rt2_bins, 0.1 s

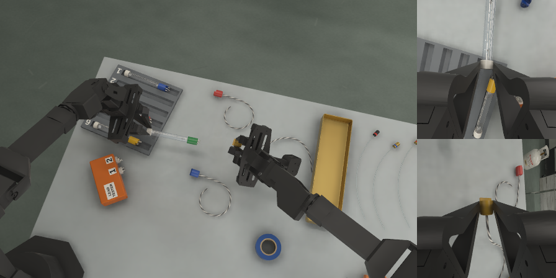R 480 53 874, 55 38 -75, 83 -10 55, 18. L 469 298 886, -2 -38 -92, -100 -1 3, 17. Camera 130 64 1785, 36 7 -93, 19 -98 0

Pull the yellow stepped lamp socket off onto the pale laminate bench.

0 127 128 127 128 130 127 223 128 128 128 128 128 127 227
